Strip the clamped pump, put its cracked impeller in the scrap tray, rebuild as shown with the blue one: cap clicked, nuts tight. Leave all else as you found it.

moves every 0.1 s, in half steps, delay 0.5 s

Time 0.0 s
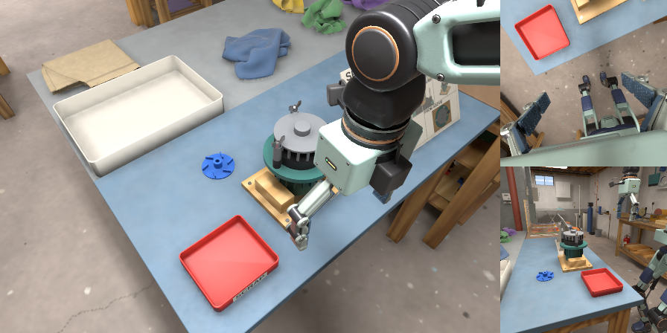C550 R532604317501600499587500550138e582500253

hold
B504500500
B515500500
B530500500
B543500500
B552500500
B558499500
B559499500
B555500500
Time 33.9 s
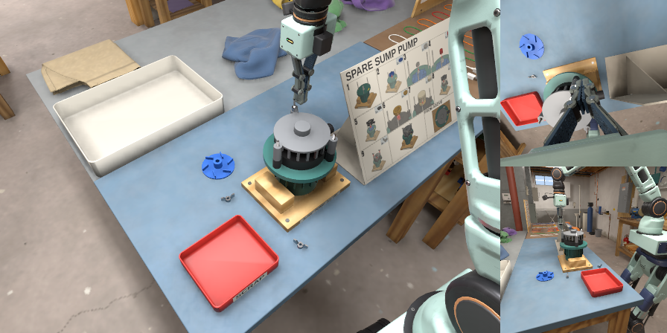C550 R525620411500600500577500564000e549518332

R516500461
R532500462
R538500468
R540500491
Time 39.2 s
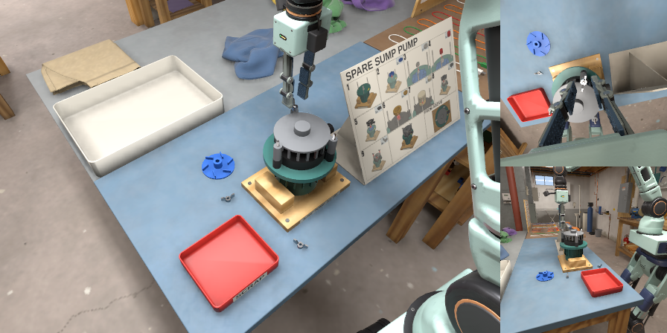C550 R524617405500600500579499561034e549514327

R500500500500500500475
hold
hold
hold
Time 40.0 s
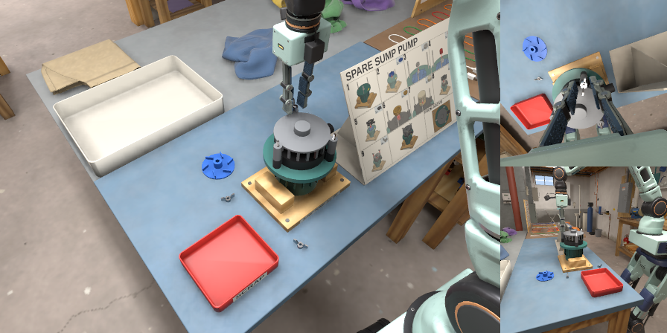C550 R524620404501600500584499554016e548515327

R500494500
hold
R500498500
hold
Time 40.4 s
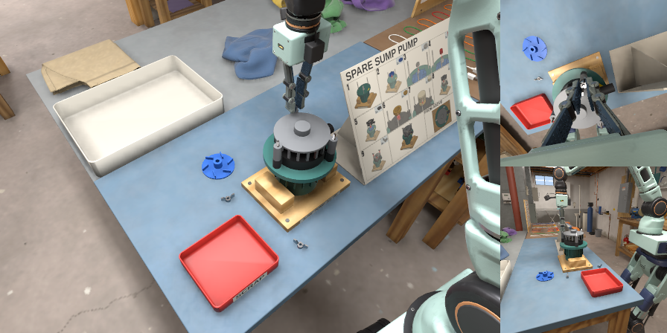C550 R524620404500600500584499554012e548515327

hold
R500480500
R497462499
R485464496499498498500
R466482495497496499500
R439508494500494500500
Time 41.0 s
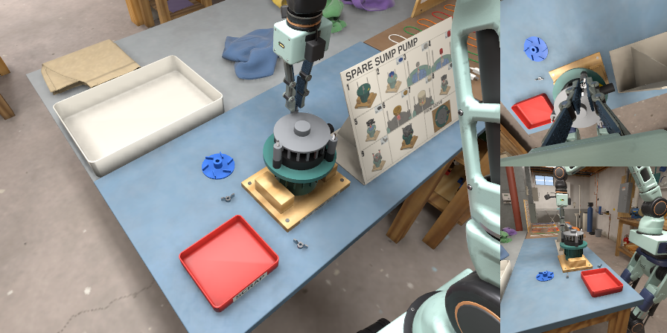C550 R524620404500600501584500554012e548514327

R417526490500494500500
R407540488500494500500
R404550487500494500500
R405556489501494502500
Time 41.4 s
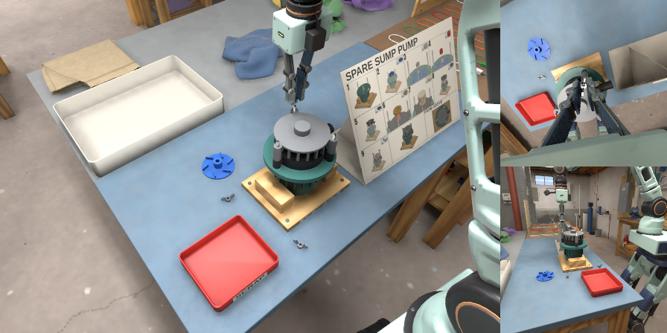C550 R523614404500600501584500555012e548513325

R408556490501494502500
R411558488501494502500
R414560489501494502500
R412564490501494502500
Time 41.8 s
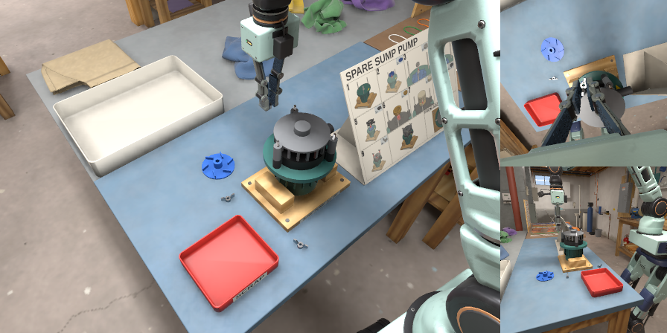C550 R506618402501600500581500558012e541517327

R414566489501494502500
R417570490501494502500
R420570493501494502500
R424576491501494502500
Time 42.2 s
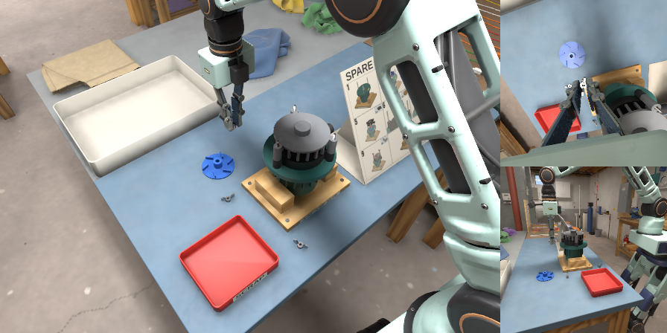C550 R486631399501600500578500562012e530526332

R430578490501494502500
R448576494501494502500
R463570498501496502500
R482556500
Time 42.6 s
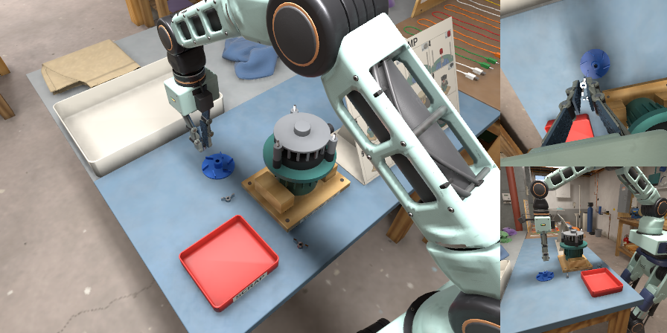C550 R465648397501600500575500566012e515544337

R495538498501498502500
R500518500
hold
hold
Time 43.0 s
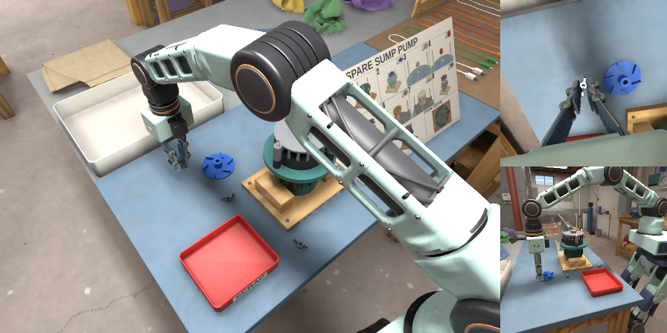C550 R452663395501600499572500569012e508557338

R501502502500500500514
hold
hold
hold
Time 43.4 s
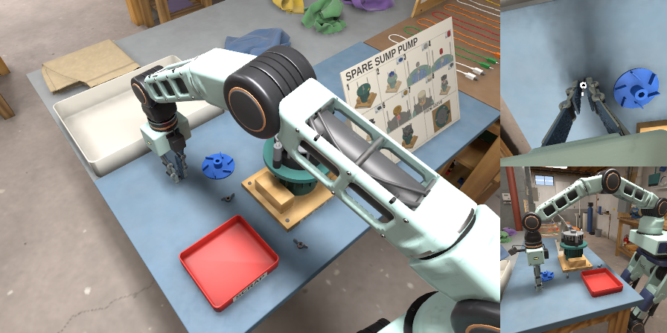C550 R450671394500600500571500570012e506563339

R500488500
R500468500
R504444498500502500500
R513424498500506500500
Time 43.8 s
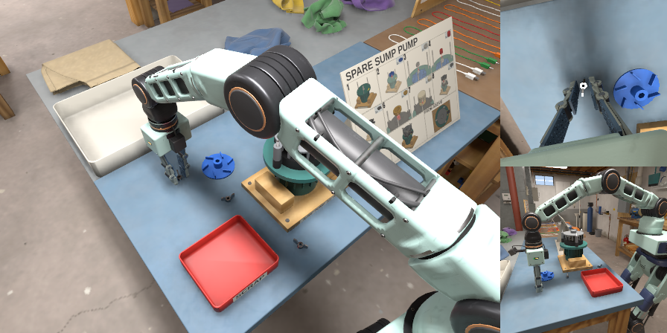C550 R450672395500600500571500570026e506563339

R525412496500510500527
R540412496499510498500
R553414494499512498500
R562420494500512500500
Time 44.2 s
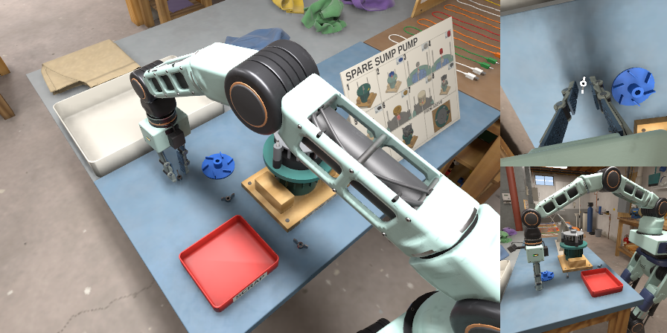C550 R450665395500600500572500570026e508559338

R566424494500512500500
R568426493499512498500
R572430491497512499500
R574432492497512499500
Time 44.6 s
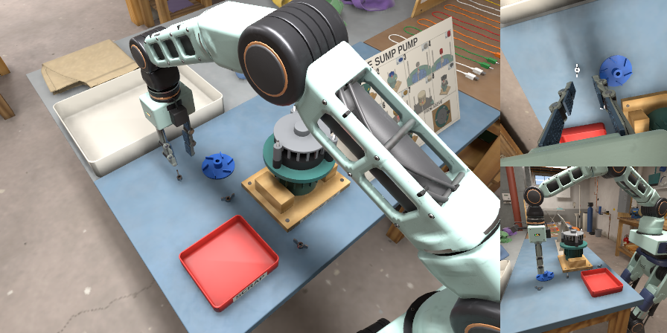C550 R457648394500600500576500565045e512547335

R579434492499512498500
R581438491499512498500
R583442492499512498500
R586444493499512498500
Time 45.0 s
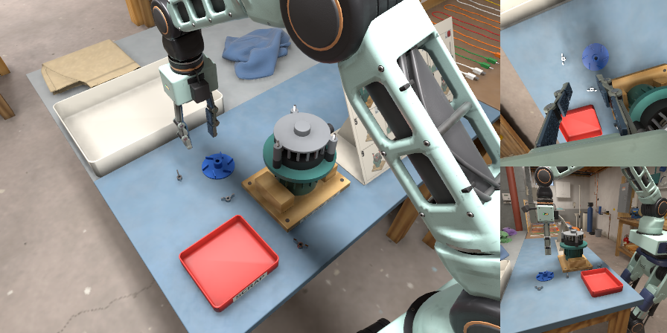C550 R471631393499600501582500557053e522530330

R585450491499510498500
R589456491499510498500
R591468490497512499500
R592480492497512499500
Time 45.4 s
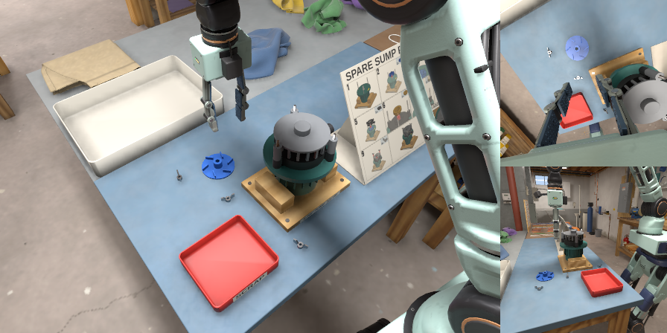C550 R491615391499600501588500548053e537515321

R581502493499512498500
R564526493499512498500
R545548496499512498500
R522560500499510498500
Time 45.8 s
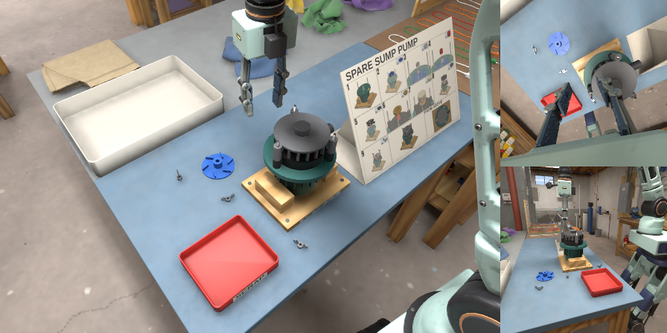C550 R508606389499600501591500542053e545509315

R509560500
R502544499
R499526498
hold
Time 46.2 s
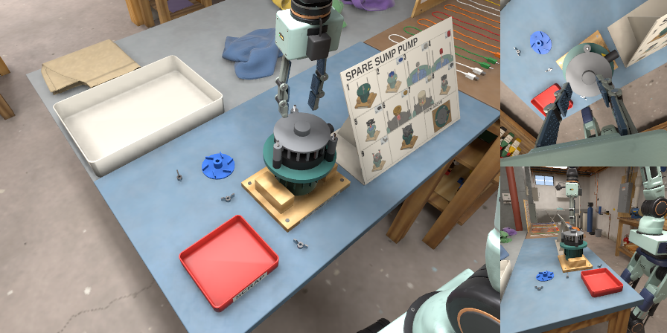C550 R525609387499600500594501533053e553505310

hold
hold
hold
R500500500500502500470
